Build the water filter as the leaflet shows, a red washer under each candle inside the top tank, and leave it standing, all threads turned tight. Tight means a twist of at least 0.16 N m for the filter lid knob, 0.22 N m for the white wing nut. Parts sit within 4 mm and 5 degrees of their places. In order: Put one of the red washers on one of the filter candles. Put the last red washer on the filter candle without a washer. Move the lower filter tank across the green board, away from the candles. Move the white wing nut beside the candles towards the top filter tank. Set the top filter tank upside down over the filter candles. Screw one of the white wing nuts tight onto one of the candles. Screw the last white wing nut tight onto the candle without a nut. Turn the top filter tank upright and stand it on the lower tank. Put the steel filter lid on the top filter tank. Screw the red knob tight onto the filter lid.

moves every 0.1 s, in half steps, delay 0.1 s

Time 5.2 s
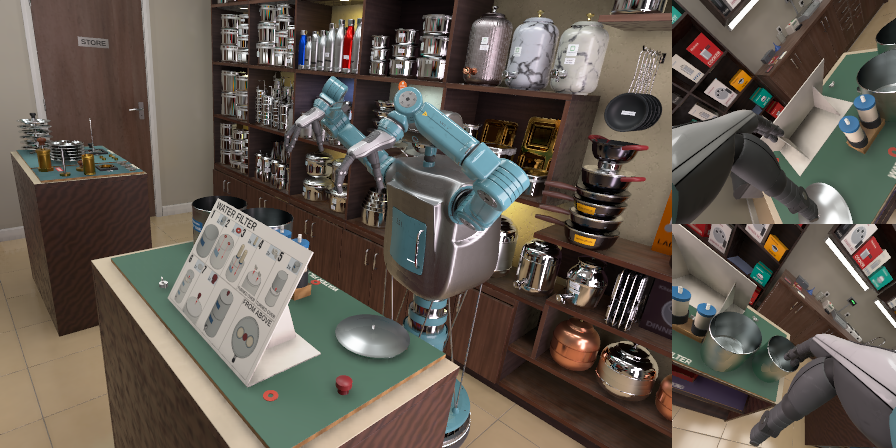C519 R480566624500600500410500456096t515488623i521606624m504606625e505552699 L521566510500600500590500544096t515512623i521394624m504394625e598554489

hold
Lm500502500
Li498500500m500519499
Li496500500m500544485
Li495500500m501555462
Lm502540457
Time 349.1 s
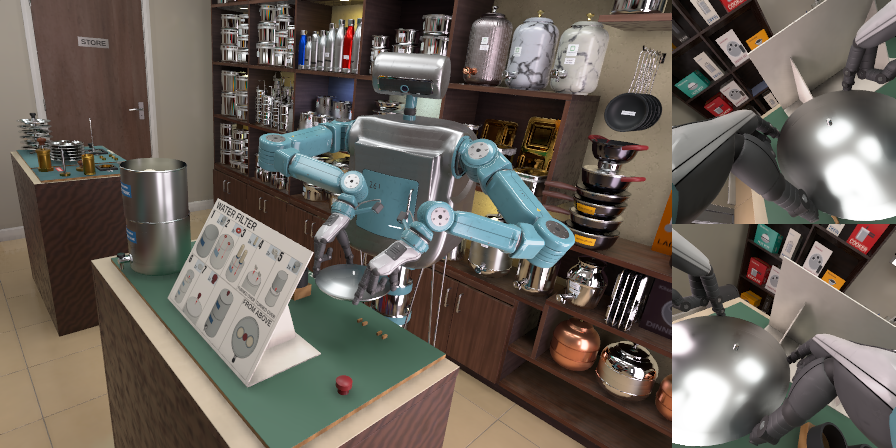C519 R507619504514597482422500437069t516488622i516601625m506544574e461561569 L532619473487598515578500563072t515513622i515394624m506456575e629586486

Rt506505501 Lt509496500 B499491493
Lt508496500 B499490492
Rt505505501 Lt509496500i502503500 B499490492
Lt505496501 B499490492
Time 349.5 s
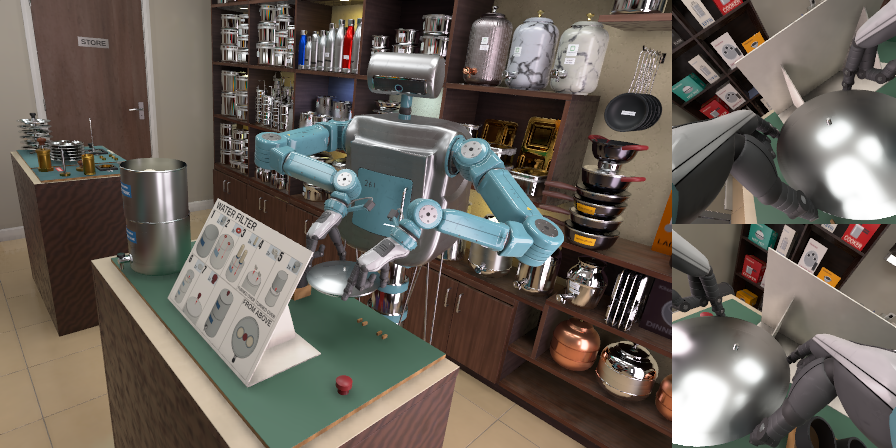C519 R502619508514597482421500439070t515487622i516600625m506544574e457561574 L526619477488598516579500561072t515512622i515394624m506456575e624586488

Rt504505501 Lt502495501 B499490492
Lt504494502i503501500 B499489491
Ri503490502 Li503500500 B498489491
Li504499499 B498489492
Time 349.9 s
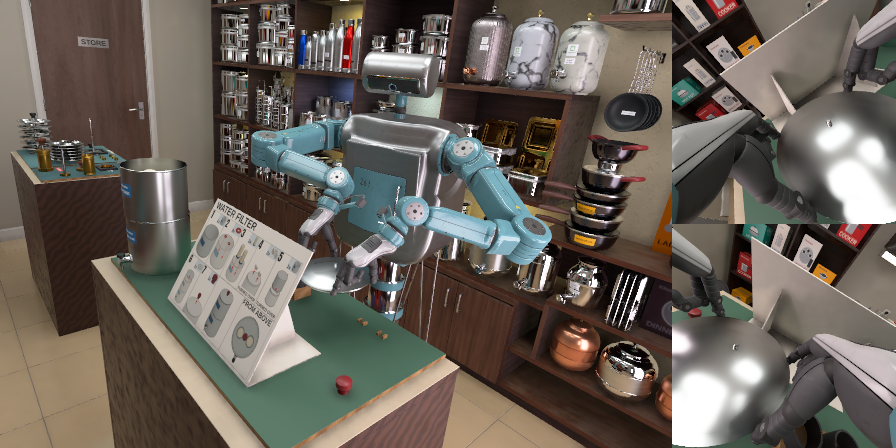C519 R496619513513597481419500441068t515489622i516600625m506544574e453561580 L519619482488598516580500560073t513514621i514396624m506456575e618586490

Lt505494502i504498499 B499490492
Lt504494502i504498499 B499490492
Lt506494502i504497499 B499490492
L495498509502502501500t506494502i504497499 B499490492
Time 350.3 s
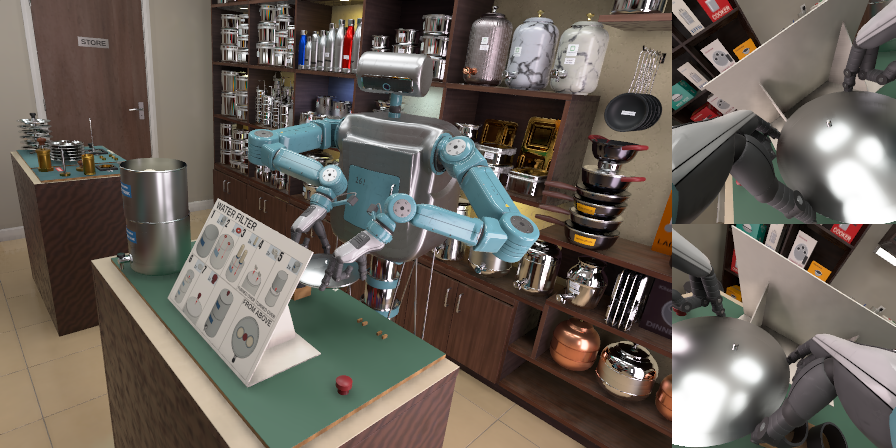C519 R491619518513597481418500443068t515489622i516599625m506544574e450561586 L513619486488598516582500558073t512514621i515395624m506456575e612586492

B499491492
Li504497499 B499491493
Ri502491502 Lt506495501 B499492493
Lt502495501 B499492494
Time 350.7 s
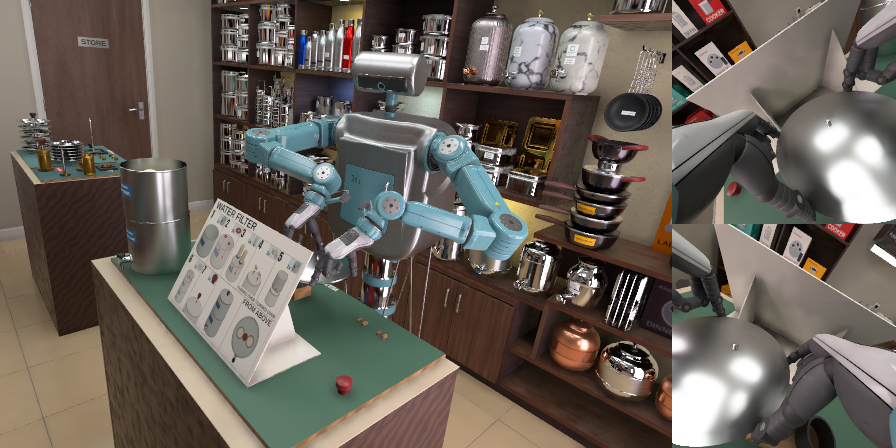C519 R486619523512597481416500445068t515489622i516599625m506544574e447561592 L508619490489598517583500556073t512513621i515393623m506456575e606586494

Lt507495501i504497498 B499493494
Lt506496501 B499493495
Lt508496502 B500494495
Lt507496502 B500495496
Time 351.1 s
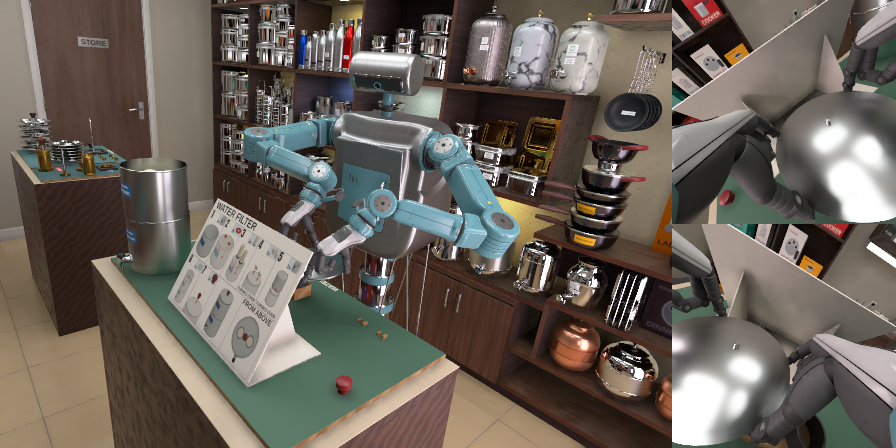C519 R483619526512597480415500447068t515489622i515599625m506544574e444561597 L504619494489598517584500554072t512512621i515392623m506456575e602586495

Ri503491502 Lt506496501 B499496496
Ri504491502 L496500507 B499496497
Lt507496501 B500497498
Lt506496501 B500498498
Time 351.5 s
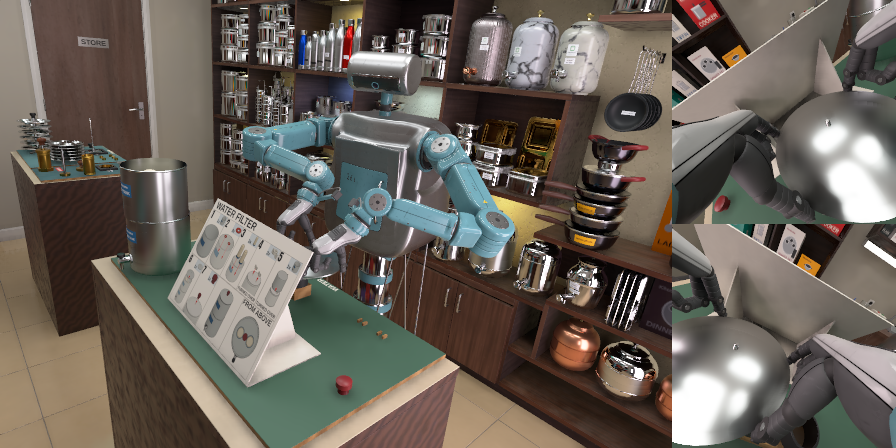C519 R481619529512597480415500448068t515489622i515599625m506544574e443561599 L501619496489598517585500553073t512512621i516392623m506456575e599586496

Lt503495501
B500498498
Lt508496501i503499499 B499489492
Li503499499 B497477482
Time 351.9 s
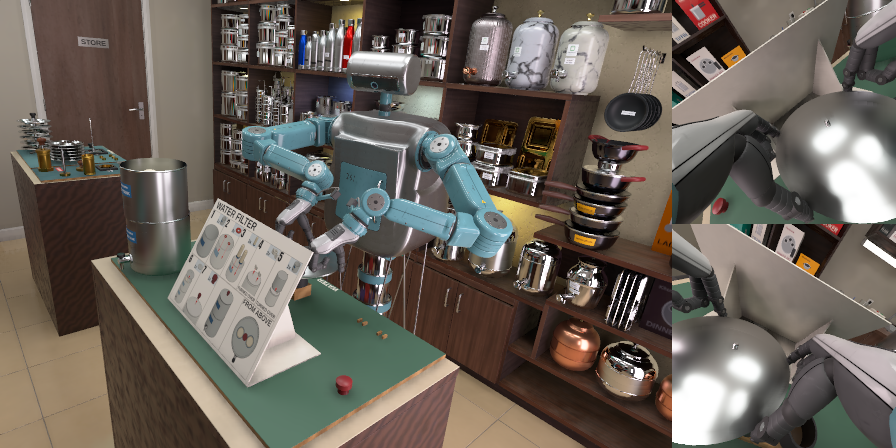C519 R480619529512597480414500448067t515489622i515599625m506544574e442561601 L500619497489598517585500553072t511511621i516392623m506456575e598586497

Li503499499 B496471477
Lt503496501i503499499 B497476481
Lt507497501i503499499 B499487490
Li503500499 B501489491
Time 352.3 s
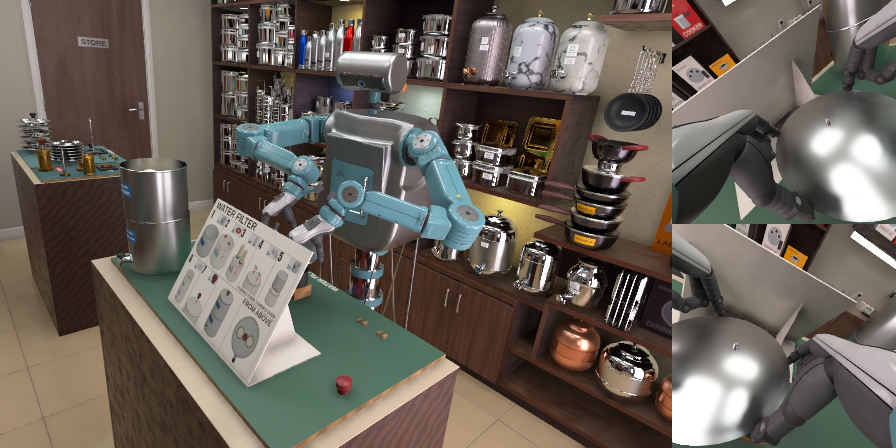C519 R467619544511597479411500454067t515489622i515599625m506544574e435561615 L486619510491598518588500547072t511511621i515392623m506456575e585586503

B503479482
B504463470
Li503499499 B504451461
Lt506495502i503499499 B504445456
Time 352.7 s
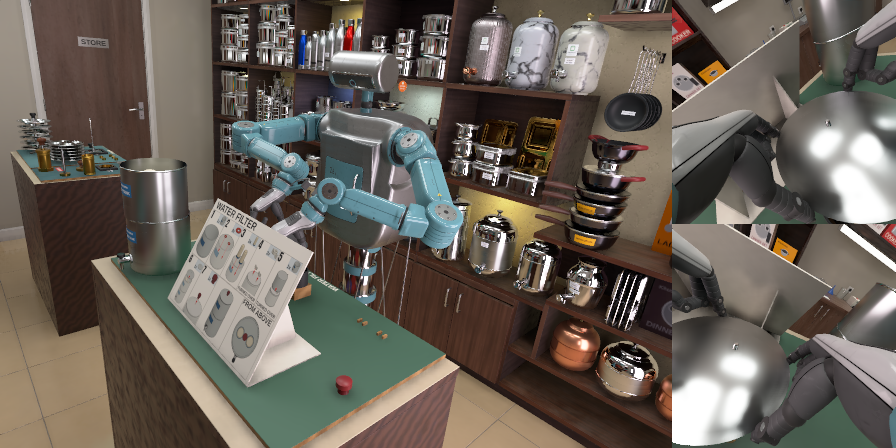C519 R454619556509597479409500460067t515489622i515599625m506544574e428561628 L470619521492598519591500541073t512512621i515392623m506456575e571586507

Li503499499 B504445456
Lt503495502i503499499 B504450460
Li503499499 B504459467
Lt508496501i503499499 B503473478
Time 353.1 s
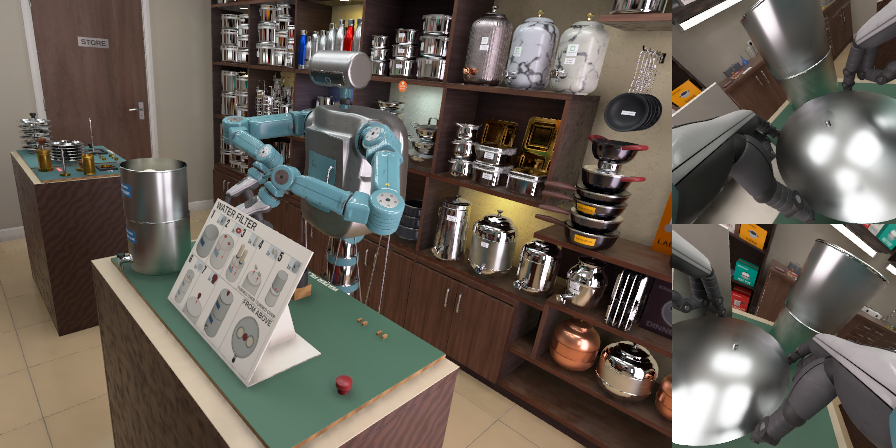C519 R430619586507597478404500472067t515489622i516599625m506544574e413561660 L441619549494598519596500529073t511512621i515392623m506456575e539586522

Li503499499 B501489490
Li503499499
Li503499499
Lt507496502
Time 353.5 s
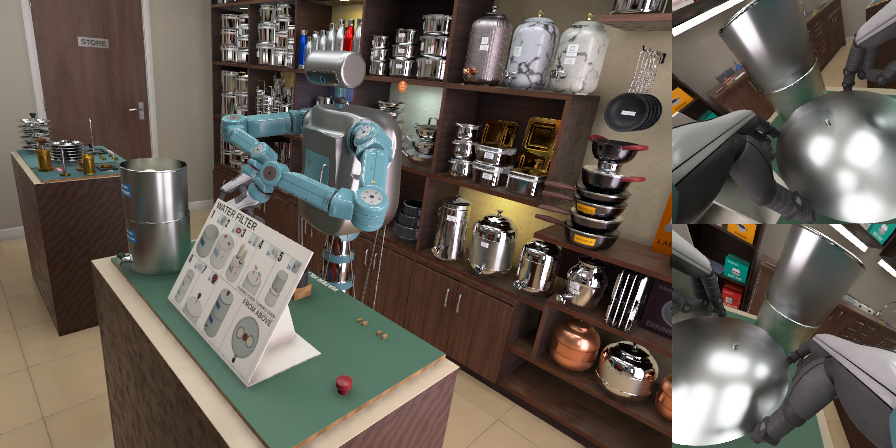C519 R426619592506597478403500474067t515489622i516599625m506544574e410561671 L436619554495598520596500527073t512512621i515392623m506456575e529586527

hold
Lt505495502i503498499
Ri503491502 Lt507495501i503498499
Lt505495501i503498499
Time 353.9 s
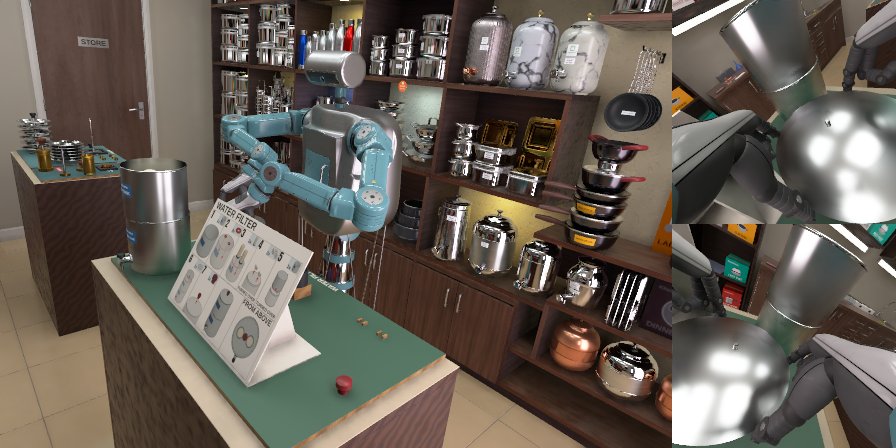C519 R426619592506597478403500474067t515489622i516599625m506544574e410561671 L436619554495598520596500527073t512512621i515393623m506456575e530586527

L497498510t508496501i503498499
Lt507496502
hold
Lt507496501
